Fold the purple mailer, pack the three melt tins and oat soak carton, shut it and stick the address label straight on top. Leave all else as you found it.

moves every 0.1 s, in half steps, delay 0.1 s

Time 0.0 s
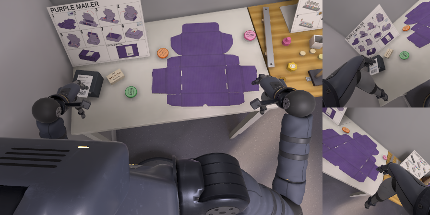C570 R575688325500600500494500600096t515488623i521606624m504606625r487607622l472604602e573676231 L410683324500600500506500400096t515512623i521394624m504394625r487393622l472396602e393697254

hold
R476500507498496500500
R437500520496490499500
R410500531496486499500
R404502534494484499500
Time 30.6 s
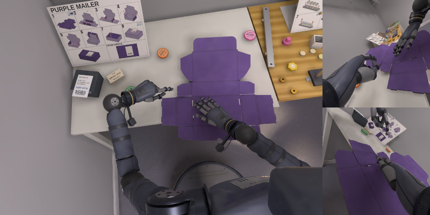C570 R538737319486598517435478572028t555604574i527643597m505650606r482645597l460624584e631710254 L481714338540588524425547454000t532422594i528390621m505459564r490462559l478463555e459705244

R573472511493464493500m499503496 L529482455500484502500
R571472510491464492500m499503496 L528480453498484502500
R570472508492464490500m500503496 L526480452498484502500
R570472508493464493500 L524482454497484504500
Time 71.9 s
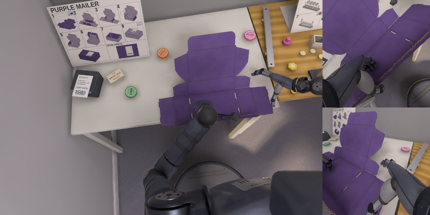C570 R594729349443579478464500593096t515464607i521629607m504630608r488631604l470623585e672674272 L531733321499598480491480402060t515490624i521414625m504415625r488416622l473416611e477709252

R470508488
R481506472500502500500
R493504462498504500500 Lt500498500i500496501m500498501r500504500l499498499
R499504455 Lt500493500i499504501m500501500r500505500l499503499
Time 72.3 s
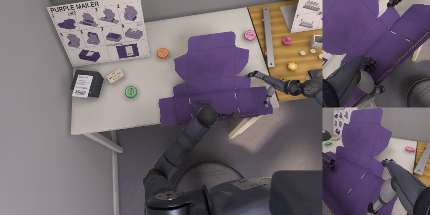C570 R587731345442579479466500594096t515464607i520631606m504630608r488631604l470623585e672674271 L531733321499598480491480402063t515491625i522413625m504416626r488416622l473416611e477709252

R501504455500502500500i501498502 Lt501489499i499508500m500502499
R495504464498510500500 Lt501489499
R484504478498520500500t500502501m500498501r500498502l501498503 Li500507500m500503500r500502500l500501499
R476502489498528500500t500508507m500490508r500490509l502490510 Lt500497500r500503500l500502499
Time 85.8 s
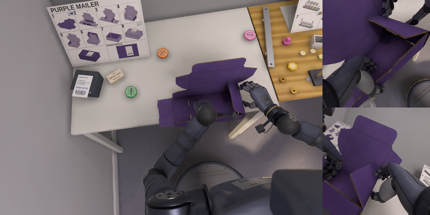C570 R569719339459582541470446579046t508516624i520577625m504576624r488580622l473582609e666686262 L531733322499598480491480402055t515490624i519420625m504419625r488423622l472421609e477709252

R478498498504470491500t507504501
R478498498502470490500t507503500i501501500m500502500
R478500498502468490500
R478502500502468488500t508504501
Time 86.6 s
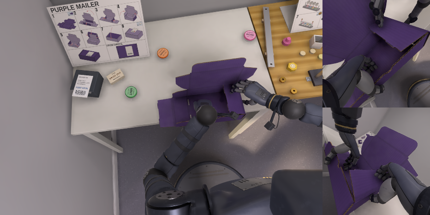C570 R565719339463589528431454556054t509508624i520577625m504577625r488578622l473580609e671667282 L531733322499598480491480402055t515490624i519420625m504419625r488423622l472421609e477709253

R482506500503474486500t507523498i500492499
R482506500503474484500t506520499
R482506500505474483500t506515499i501498500m500501500
R482506498508474481500t505512499i501500500
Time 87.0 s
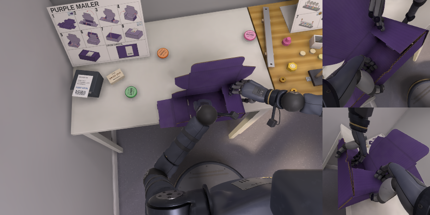C570 R564720339471592525417462541047t511511624i520572625m504574625r488572622l473574609e669657293 L531733322499598480492480402055t515489624i519419625m504419625r488423622l472421609e477709253

R482508498508474479500t504510500i501502501
R484508501508476479500t503509500i500502500m500501500e469446553
R485510501511476478500t502509500i500502500m500501500e466452548
R485512501511476478500t501509500i500502500e467456542
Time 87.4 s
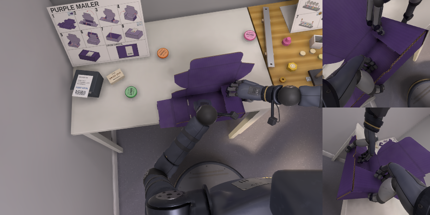C570 R563720339482594528406475523051t515508624i521574625m504575625r488572622l473574609e663645303 L530733322499598480492480402055t515489624i519419625m504418625r488423622l472421609e477709253

R488512500511480478500m500501501e466462538
R490512500513482478500t500509500e467472532
R492514500513484478500m500501500
R494514499512486480500t499508500
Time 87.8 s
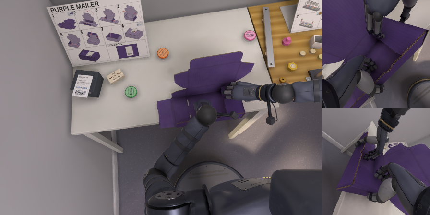C570 R562722340492593535401488510052t516508624i521575625m504576626r488572622l473574609e658640308 L530733322499598480492480402055t516489624i519419625m504418625r488423622l472421609e477709253

R494514499512486480500i500501501
R494516499515486478500
R494516501515488476500t499506500
R494518501515488476500
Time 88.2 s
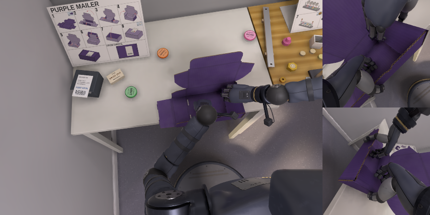C570 R562724341505589546400506500051t516510625i520576626m504577625r488572622l473574609e650636314 L530733322499598480492480402055t516489624i519419625m504418625r488423622l472421609e477709253

R494518499517488477500
R496518499516488479500
R496514499509492487500
hold
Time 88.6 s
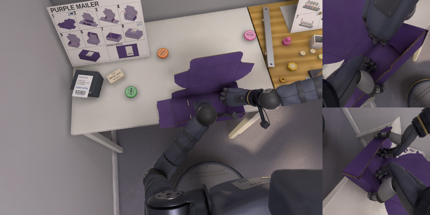C570 R562726341514582556402520495051t516511625i520576626m504577625r488572622l473574609e645636317 L530733322499598480492480402055t516489624i519419625m504418625r488423622l472421609e477709253

R496506499498498500500
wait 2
L502524490t499499500
Lt499500500i502499500m500499500r500498500l500498501
L502524488t499502500i502497500m500497500r499494500l500495501
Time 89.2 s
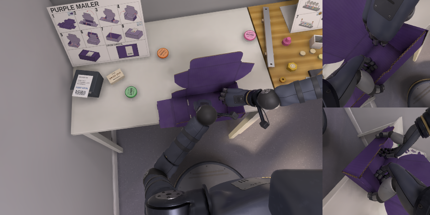C570 R562726341515582556403521494051t516510625i520577626m504577625r488572622l473574609e644636318 L530733322499598480492480402056t515489624i519419625m504418625r488423622l472421609e477709253

Lt500503501i502496501m500496501r500491500l501494501
L502524490t500503500i502496501r500493500l501496500
Li502496501m500496501l500496499
Li502495501
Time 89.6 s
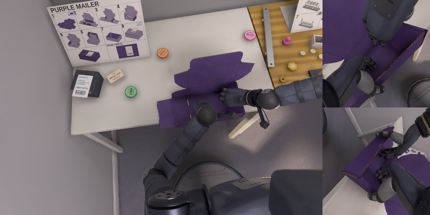C570 R562726341515582556403522494051t516510625i520577626m504577625r488572622l473574609e644636318 L530733321499598480492480402060t515492624i519417625m504417625r488415622l473415610e477709253

R502508500500496502500 Li503495501m500496501
R509510504 Li503494501m500495501l500499500
R513512507502494502500 Li504494501
R513512509 Li504494501m500495501
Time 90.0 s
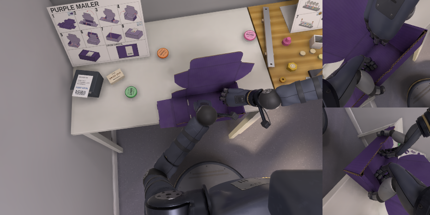C570 R563727342512581557403521492048t515514625i521578626m504577625r488572622l473574609e646636317 L530733321499598480492480402062t515493624i519416625m504416625r488414622l472412609e477709252

R509510506500498500500 Li504493501m500495501
Rt500499500i500502499m500502500r500508500l500507500 L503526495t500498500i505493501
R504504503 Lt499498501m500495501
Rl500507500 Li506492501m499494501
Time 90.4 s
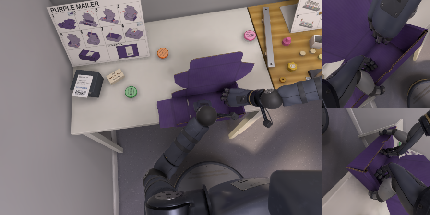C570 R564728342512581558403521491049t515515625i521579625m504578625r488578622l472579609e646636316 L530733321499598480492480402062t516493624i520416625m505415625r488414622l472412609e477709252

Ri501501500m500501500
Ri501500500l500501500
R499504504 Lt499500500
Lt500496500i500499500m500501500r500505500l500505500
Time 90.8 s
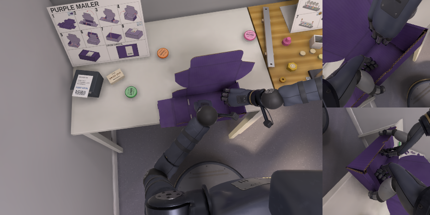C570 R565728342512581558403521491051t515514625i521580625m504579625r488580622l472582609e647636316 L531733321499598481492481402064t515493625i522415626m504413625r488414622l472412609e477709252

R501502504i500499501 L499502504500500500500t500491500i499503500m500503500
Lt500487499i499506499m500504499
hold
Lt500492499i499504500m500502500r500495500l500495500
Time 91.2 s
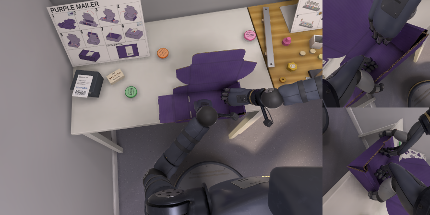C570 R565728343512581557403521491051t515514625i521580626m504579625r488580622l472582609e647636316 L531733322499598481492481402049t515482624i521420625m504417625r488419622l472417609e477710252

Rt499501500i501499500 Lt501491499i500508500m500507500r500507500l500507500
Lt500513500i500494500m500497500r500496500l500496500
Lt499518500i500492500m500495500l501497500
Lt499519500l501495500
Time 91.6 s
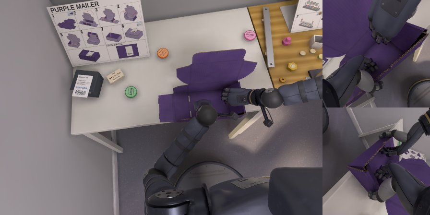C570 R565728343512581557403521491051t515513625i521579626m504579625r488580622l472582609e647636316 L531733322499598481492481402049t515484624i521420625m504418625r488419622l472416610e477710252

Ri500499499 Lt500505500l500498500
R498502498t499502499 L501510494494500501500t500499500i500497500
R497502495500498500500 L500520490489502502500t500497500
L500524488489502502500l500499500
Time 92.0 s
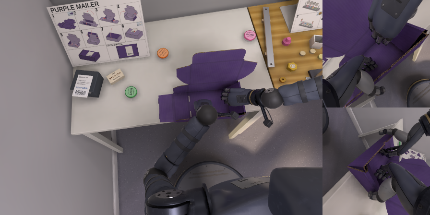C570 R565728343512581558403521491051t515513624i521579625m504579625r488580622l472582609e647636316 L531733321499598479492479403064t515494624i520415625m504414625r488414622l472411609e478709253

Ll500499499
R498500500t500504500 L498526489491500502500i501499501m500500501l500498499
hold
Rt500505500 Li502499501l499497499
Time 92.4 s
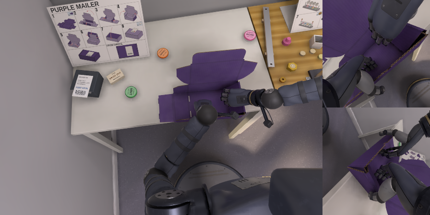C570 R564728342511581558403520490052t514513624i521579625m504579625r488580622l472582609e647636316 L531733321499598479492479403064t515493624i520414625m504414625r488414622l473413610e478709253

Rt501503500i500500501m500499500r500498500l500498500 Lm500500501
R499504504500500498500t501501500m500495500r500495500l500495500
R502508509502502498500l500495500
R504512511502504500500m500495500r500495500l500495500
R505512515502506500500m500496500r500495500l500495500 L500526490i502499501
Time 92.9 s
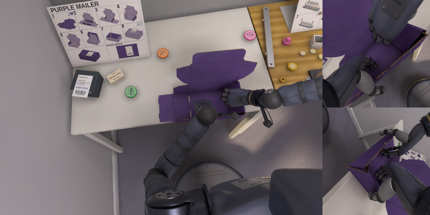C570 R564729343512581558403521491050t515513624i521579626m504575625r488576622l472577609e647637316 L531733321499598480492480402064t515493624i521414625m504414625r488414622l472413610e478709252

R507512518502504498500m500496500r500495500l500495500
R507512516504504499500t500503500i500498499m501500500r500498500l500499500
R508512512504504501500t500508500i500496500m500499500
R508510510502504502500i500496500
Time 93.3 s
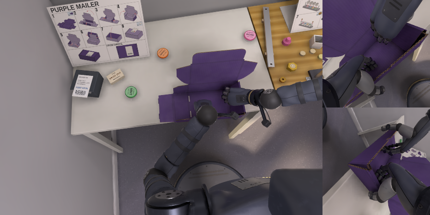C570 R566731345514579560402521495046t515515624i521579625m504573625r488571622l472573609e647641315 L531733321499598480492480402064t515493624i521414625m504414625r488414622l472413610e478710252

R509508508501502504500t500507500i500495500m500497500r500499500l500499500 L500526490
R509506508501500506500t500505499i500494499m500496499r500497500l500497500
R509506508500500508500t500505499i500493499m500496499r500496500l500496500
R509506506502500509500m500496499l500496500 Lm499501500
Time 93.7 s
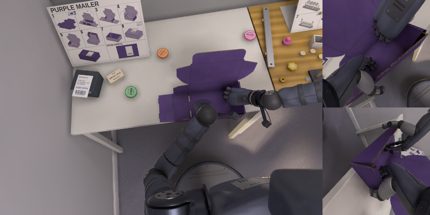C570 R567732346511579560402517495036t515523624i522576625m504571625r488569622l472571609e650643313 L531733321499598480492480402064t515493624i521414626m504414625r488414622l472413610e478710252

R509504506502500509500
R509504504500500510500t500502500i499495500m500497500r500499500
R509502506502502513500r500499500
R509500504501500515500t500502500i499495499m500496500r500498500l500499500 Li502500500
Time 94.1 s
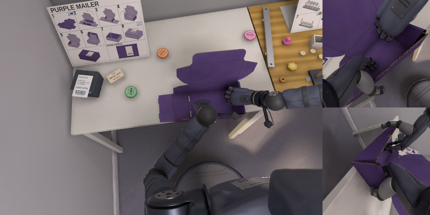C570 R568733346506579561401511495032t515526623i522575625m504569625r488567622l472568609e654646310 L531733321499598480492480402064t515493624i521414626m504415625r488414622l472413610e478710252

R509498504501500516500
R507498505502500513500t500503500i500493499m500495499r500498500l500498500
Rt500504499
Rt500505499i500493499m500494498l501498500 Lm500499501
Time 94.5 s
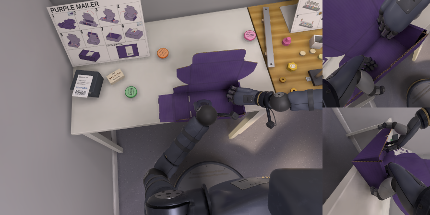C570 R568733346498579561400501495027t515528623i521572625m504569626r488565622l472567609e659651305 L531733321499598480492480402064t515493624i521414625m504415625r488414622l472412610e478710252

R500502502500500500500t501506499i500492499m500493499r500498500l501498500 L500500502500500500500
Rt501506499i499492499
Rt501509498i500492499m500494499r500498500l500498500 Li500501500
Rt501512497m500494498r500498500l500498500 Li498501500m500500499
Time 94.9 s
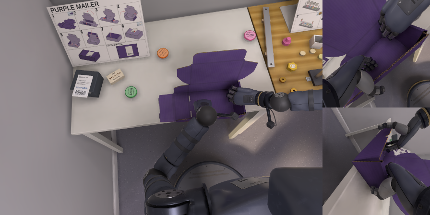C570 R568733346498579561400501495023t515529623i521569625m504566626r488563622l473565609e659651305 L531733321500598481492481402064t515493624i523414625m504414626r488414622l472412610e477710252

R500500500t502513496i500492498r500498500l500498500
Rt502514496i499491498m500493498l500498500 L500502500
Rt502514496r500498500
Rt502515496i499491498m501493498r500497499
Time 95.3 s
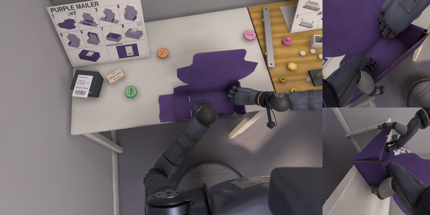C570 R569733346498579561400501495019t515531623i521567625m504564626r488561622l473562609e659651305 L531733321499598480492480402064t515493624i521415625m504414625r488414622l472412610e478710252

Rt502516495i500490498m501492498r500497499l500499500
R500498500500500502500t503518494r500497499 L501506496498500502500
R502496502499500504500t503519494i500489497m500491497l500498500 L500518492493502503500
R504496503500502508500t503521493i499489497r500497499 L500528490489502502500
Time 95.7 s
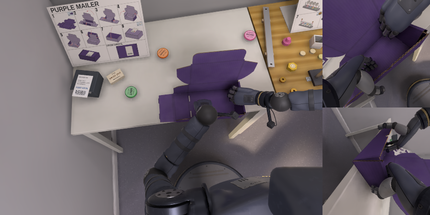C570 R569733346497579561400500495017t515532623i521565625m504563626r488560622l473561609e660651304 L531733321499598480492480402064t515493624i521414625m504414625r488414622l472412610e478709253

R504496503500502510500t503522492i499488496m500490496l500498500 L500528488i501500500
R504496503500500508500t502523491i499488496m500489496r500496499
R501494504500500508500 Li501500501m501500501
R501492504t503524490i499487496m500488495r501495498l500499500
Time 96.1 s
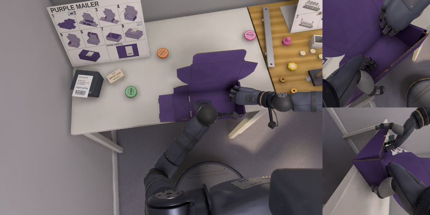C570 R569733346492579561400494495014t516534623i521564625m504562626r487561622l472559609e662653301 L531733321499598480492480402064t515493624i520414624m503414624r488414622l472412610e478710252

R504492503501502506500
R502494502505502507500t503526489i499486496m501488495r501494498l500499500 Li502500501
R499502504512502502500
R499508504519502498500 Li502499501
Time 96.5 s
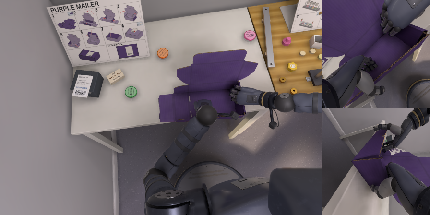C570 R569733346490578562401491495013t516534623i521562625m504561626r488560622l472559609e664657298 L531733321499598480492480402063t515493624i521415625m504415625r488414622l472412610e478710252

R500512502521502498500t503527489l501498499
R500516502516502499500 L500528490m501500501
R500520502511502498500
R499524504506502499500
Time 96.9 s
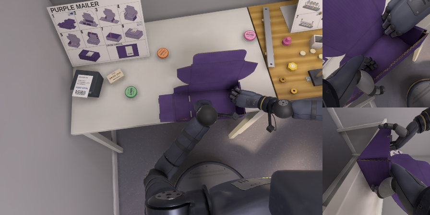C570 R569733346492569571400493495012t515534623i521561625m504561626r488560622l473558609e665663294 L531733321499598480492480402065t515493624i521414625m504413625r488414622l472412610e478709252

R499528504t503526489i500486495m500489495r500496498
R502532502506500499500 Lm500501501
Li502501501
Lm500502501
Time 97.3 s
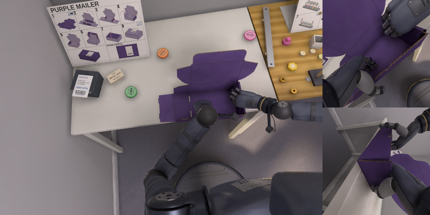C570 R569733346492569572400493496011t515534623i522560625m504560626r488559621l473558609e664663294 L531733321499598481492481402065t515493624i521413625m504413625r488414622l472412610e478709252

Li502502501
hold
R499528504504500499500
R497518505499498496500 Lm500503501
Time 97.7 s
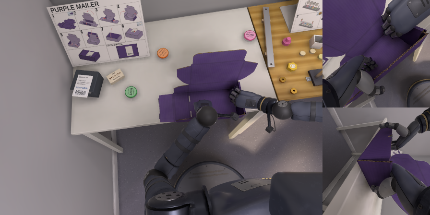C570 R569733346493570571400493496011t514534623i522560624m504560626r488559621l473558609e664662295 L531733321499598481492481402065t515493624i521414626m504413625r488414622l472412610e478710252

R497508505493498495500
R497504505491500496500 Li502502501
R497500505491500496500
R499498506492500498500 Li502501500m500501500
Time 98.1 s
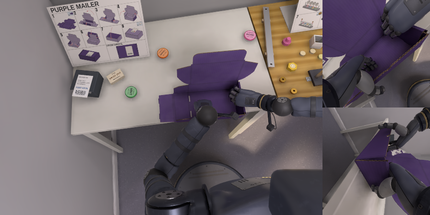C570 R569733346495575566400496496011t516534623i522560625m504560626r488559621l473557608e663657299 L531733321499598481492481402063t515493624i521415626m504415626r488414622l472412610e478710252

R499498506492500498500
R499498504492500498500r500498500 Li502500500
R499496504494498501500
R499496504495500503500
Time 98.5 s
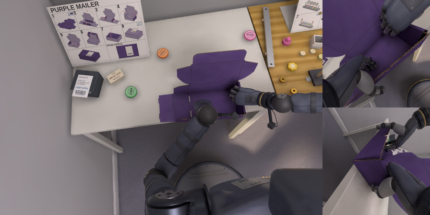C570 R569733346494578562400497495011t516534623i522561625m504560626r488558621l473557608e662653301 L531733321499598480492480402063t515493624i521415625m504415625r488414622l472412609e478710252

R501496504499500506500
R502496502500500508500 Lm499500500
R502494502t501526489r500497499
R501492504499500506500 Li502499501
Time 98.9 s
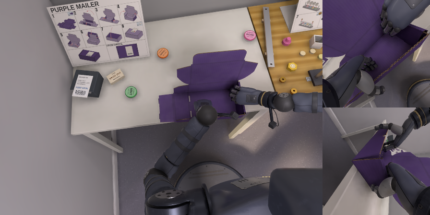C570 R569732346491579561400493495011t516534623i522561625m504560626r488559622l473558609e663654300 L531733321499598480492480402063t515493624i521415625m504415625r488414622l472412609e478710252

R499494504503500507500 Lm500499501
R500502502512502502500
R498508500518504500500
R498514500519502498500t500526489r501496498 Lm500498500
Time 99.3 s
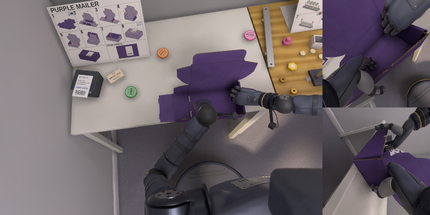C570 R569733346491574567400492495011t516534623i522560625m504560626r487559622l473558609e664660296 L531733321499598480492480402063t515493624i521415626m504415625r488414622l472411609e478710252

R500518500516502499500 Li502499500
R500520502510502500500
R500524502504502499500
R500528502506500499500 Lm501500501
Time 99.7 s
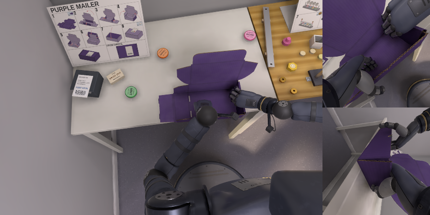C570 R569733346492569572400493496010t515535623i522559624m504559626r488559621l473558609e665664293 L531733321499598480492480402065t515493624i521413625m504413625r488414622l472411609e478709252

R500532502t504526489r500497499 Li502501501
hold
Li501502501
hold
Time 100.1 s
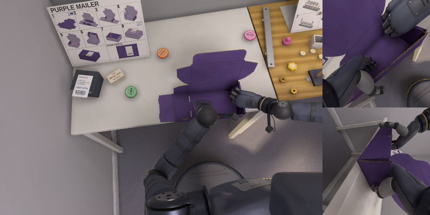C570 R569733346492569572400493496009t515535623i522559624m504559626r488559621l473558609e665664293 L531733321499598481492481402065t515493624i521413625m504413625r488414622l472411609e478709252

Li501503501m501501501
R500532502
R500536502
R500538502 Lm500501500
Li501504500
hold
R500538502
Li502505501
R500534502507498497500t503521492i499492497m500492496l501500500
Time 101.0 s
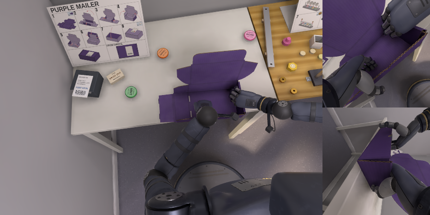C570 R569733346492569572400493496009t514535623i522559624m504559626r488559621l472558609e665664293 L531733321499598481492481402064t515493624i521413625m504414625r488414622l472411609e478710252

R499526504505498495500t502515495i499495498m500494497r500498499
R499516504504498493500t502510497i499497499m501495498r500499500l500501500 Li502506501
R497506504504500491500t502507498i500498499m501496498
R499500504502500490500t501505499i500498500
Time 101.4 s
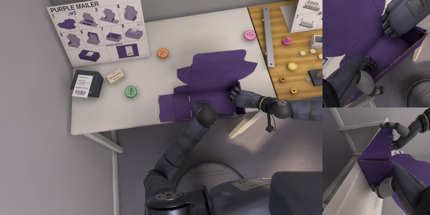C570 R569733346494570571400497495011t515534623i521560624m504560626r487559621l473558609e664661296 L531733321499598480492480402063t515493624i521414625m504415625r488414622l472411609e478710252

R500500502t500504499i500499500m500496498
Rt499504499l500501500
Rt498503499m500497499 Lm500498501
Ri500499500
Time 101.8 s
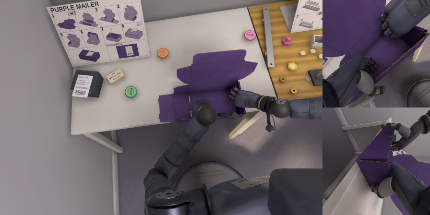C570 R569733346497570571400500495013t516533624i521562625m504560626r488558621l472559609e663661297 L531733321499598480492480402063t515493624i521415625m504416625r488414622l472411609e478710252

R502506502t498508498i500496499m500496499
R502510502502500500500t500518494i500491497m500493497r500498499e498506498
R504516503504500503500t501528488i499486494m501490495r500496499e499512494 Lm500497500
R502520502m501491496e500516492
